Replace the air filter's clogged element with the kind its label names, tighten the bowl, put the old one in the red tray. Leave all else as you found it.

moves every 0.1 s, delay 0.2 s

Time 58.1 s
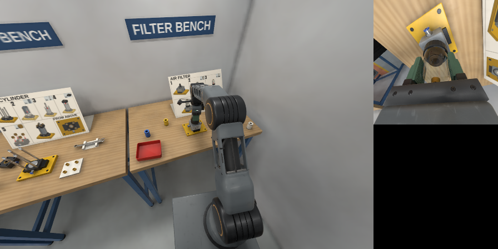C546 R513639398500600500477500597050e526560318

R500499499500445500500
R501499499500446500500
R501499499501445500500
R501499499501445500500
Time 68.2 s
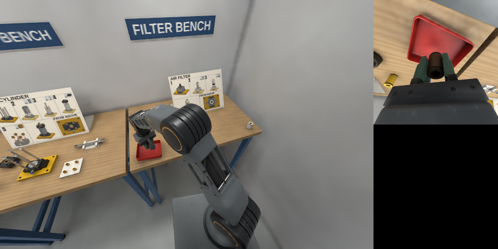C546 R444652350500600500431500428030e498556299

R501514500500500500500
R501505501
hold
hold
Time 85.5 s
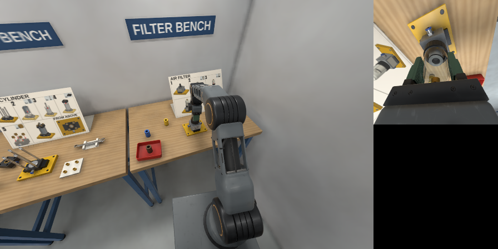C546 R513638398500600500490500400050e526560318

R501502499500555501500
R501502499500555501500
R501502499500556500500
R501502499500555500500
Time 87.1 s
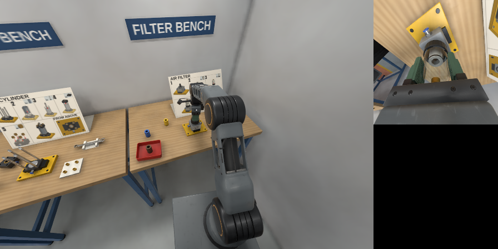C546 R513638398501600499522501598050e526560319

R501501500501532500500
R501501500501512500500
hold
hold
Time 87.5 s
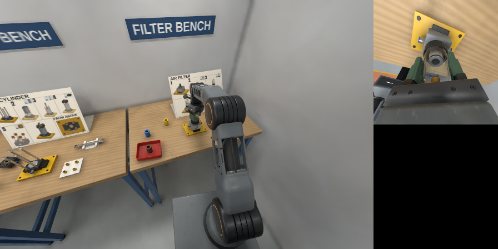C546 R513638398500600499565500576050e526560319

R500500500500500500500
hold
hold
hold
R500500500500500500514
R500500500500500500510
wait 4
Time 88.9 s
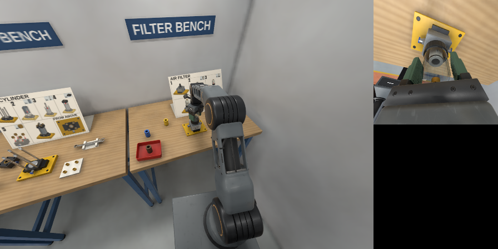C546 R513638398500600499563500578060e526560319

R500500500500445499500
R500500500500446499500
R500500500500446500500
R500500500500445500500
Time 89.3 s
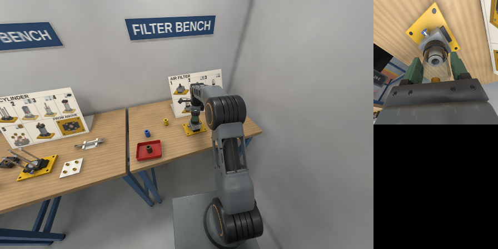C546 R513639398500600500502500600060e526560319

R500500500500446500500
R500500500500445499500
R500500500500446499500
R500499500500446500500
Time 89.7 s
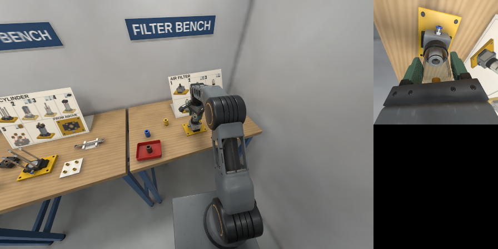C546 R513639398500600500422500562060e526560318

R500500500500445500500
R500500500500445500500
R500500500500446499500
R500500500500446499500
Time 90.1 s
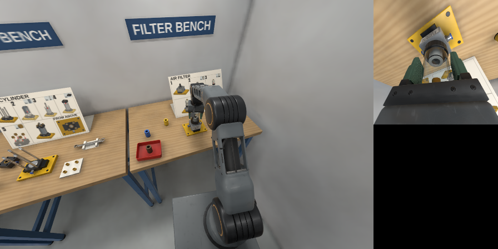C546 R513639398500600500401500486060e526560318

R500500500500445500500
R500500500500445500500
R501499500500446500500
R500499500500445499500
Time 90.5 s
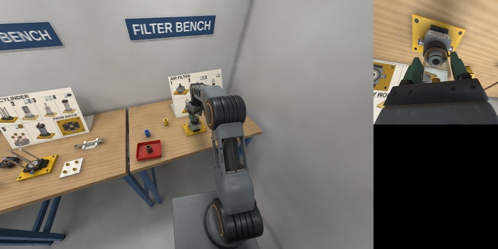C546 R513639398500600500443500418060e526560319

R500500500500445499500
R500500500500446500500
R500500500500446500500
R500500500500445500500
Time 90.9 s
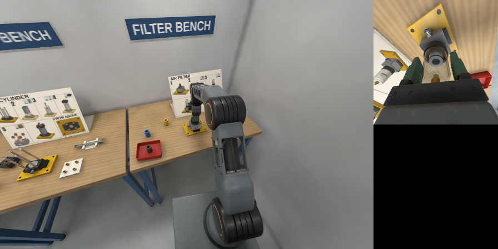C546 R513639398500600500511500401060e526560319

R500500500500447500500
R500500500500464500500
hold
hold
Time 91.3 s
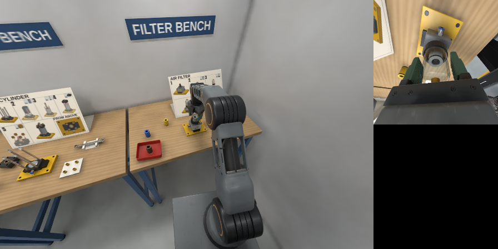C546 R513639398500600500579500439060e526560319

R500500500500500500500
hold
R500500500500500500460
R500500500500500500460
R500500500500500500460
hold
R500500500500500500460
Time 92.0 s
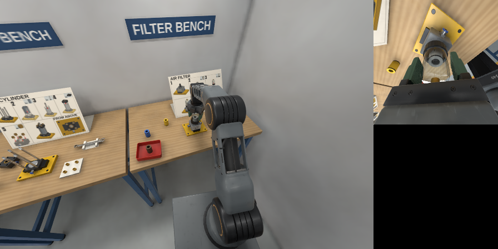C546 R513639398500600499587500450060e526560319

R501500500500500500490
R501500500500502500490
R501500500500519500490
R501500500500540500500
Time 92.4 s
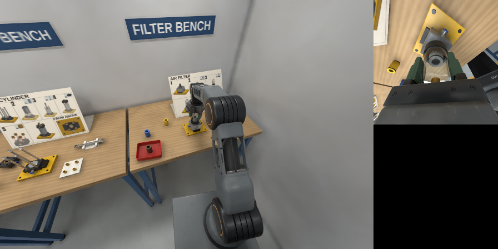C546 R513639398500600500586500450050e526560319

R501500500500551500500
R501500500500554500500
R501500500500554500500
R501500500500555500500
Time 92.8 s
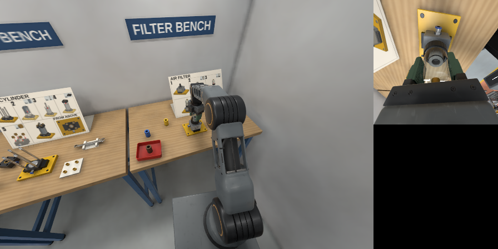C546 R513639398500600500544500410050e526560319

R501500500500555500500
R501500500500554501500
R501500500500555501500
R501500500500555500500
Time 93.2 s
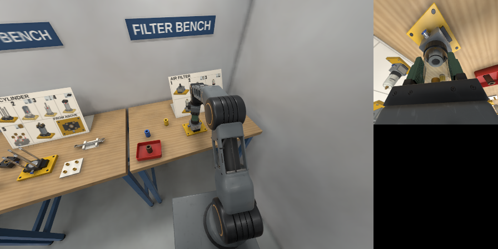C546 R513639398500600500464500407050e526560319

R501500500500554500500
R501500500500554500500
R501500500500554501500
R501500500500555501500
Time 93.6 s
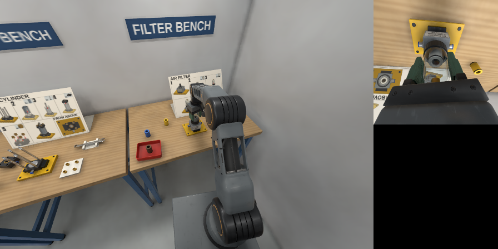C546 R513639398500600500408500462050e526560319

R501500500500555501500
R501500500500555501500
R501500500500554501500
R501500500501554501500
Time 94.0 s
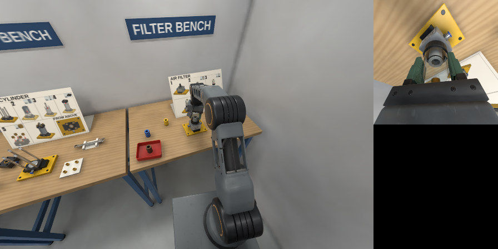C546 R513639398501600500409501542050e526560319

R501500500501555501500
R501500500501554501500
R501499500501555501500
R501499500501554501500
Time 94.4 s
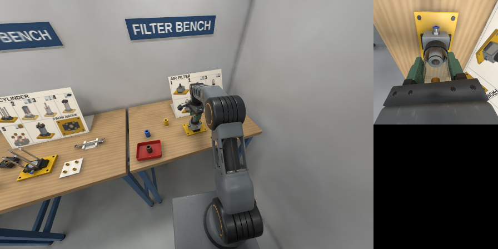C546 R513639398501600499459501591050e526560319

R501499500501555500500
R501499500501554500500
R501499500501536500500
R501499500501515500500
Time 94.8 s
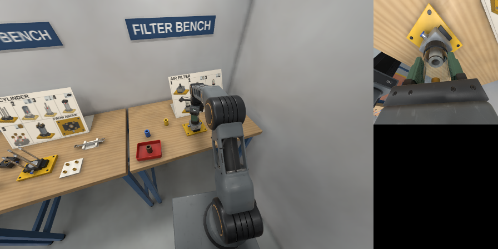C546 R513639398500600499538501592050e526560319

hold
hold
R501499500500499500514
R501499500500499500510
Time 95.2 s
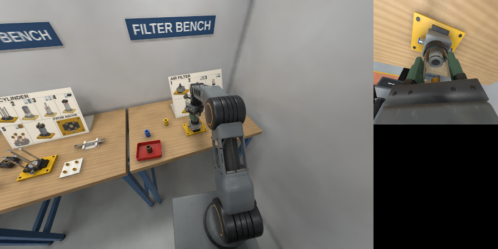C546 R513639398500600499566500575050e526560319

hold
hold
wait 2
R500500500500491500500
R500500500500471500500
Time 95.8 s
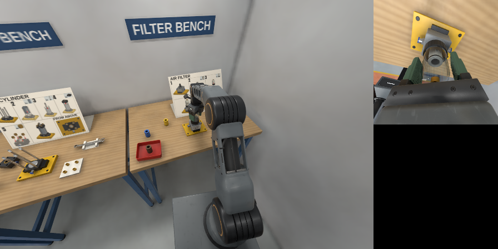C546 R513639398500600500566500575060e526560319

R500500500501453500500
R500500500501446500500
R500500500500446499500
R500500500500446499500
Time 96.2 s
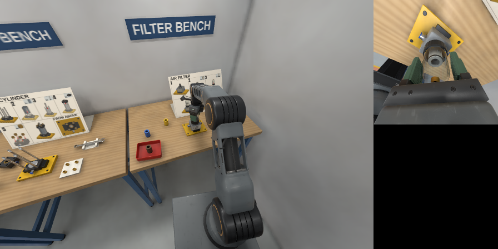C546 R513639398500600500522500598060e526560318

R500500500500445500500
R500500500500446500500
R500500500500446500500
R500500500500445499500
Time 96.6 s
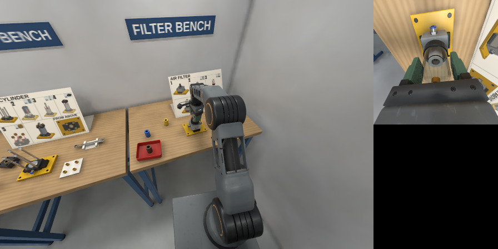C546 R513639398500600500444500583060e526560319

R500500500500446499500
R500500500500446500500
R500500500500446500500
R500500500500445500500
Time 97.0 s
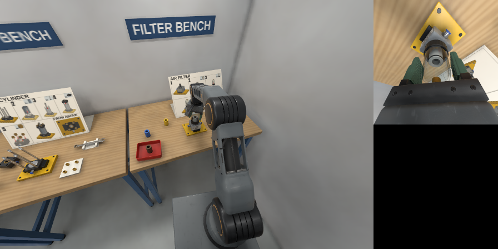C546 R513639398500600500401500516060e526560319

R500500500500446499500
R500500500500445499500
R500500500500446500500
R500500500500446500500
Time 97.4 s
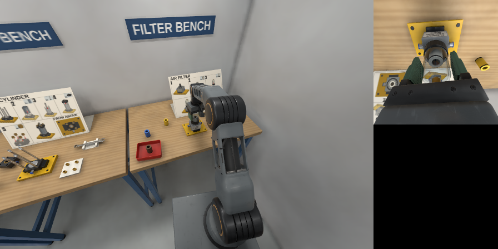C546 R513639398500600500415500447060e526560319

R501500500500446500500
R500500500500445500500
R500500500500446500500
R500500500500445499500
